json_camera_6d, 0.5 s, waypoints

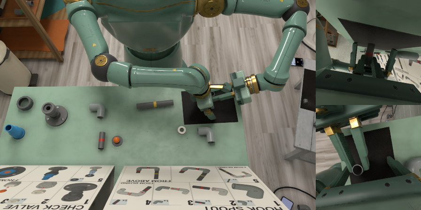R 195 -7 931, 40 35 85, 9 91 -41, 105. L 205 -36 908, -90 26 36, 7 88 -46, 19. Base. Camera 867, -3 -41 -91
{"right": {"position": [0.195, -0.007, 0.931], "rotation": [0.914, -0.237, -0.330, 0.085, 0.906, -0.414], "gripper": 0.105}, "left": {"position": [0.205, -0.036, 0.908], "rotation": [0.435, 0.392, 0.811, 0.069, 0.883, -0.464], "gripper": 0.019}, "base": [0.000, 0.000, 0.000]}

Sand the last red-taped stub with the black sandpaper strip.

{"right": {"position": [0.195, -0.005, 0.934], "rotation": [0.915, -0.240, -0.324, 0.087, 0.902, -0.423], "gripper": 0.105}, "left": {"position": [0.206, -0.032, 0.909], "rotation": [0.451, 0.384, 0.806, 0.059, 0.888, -0.456], "gripper": 0.000}, "base": [0.000, 0.000, 0.000]}
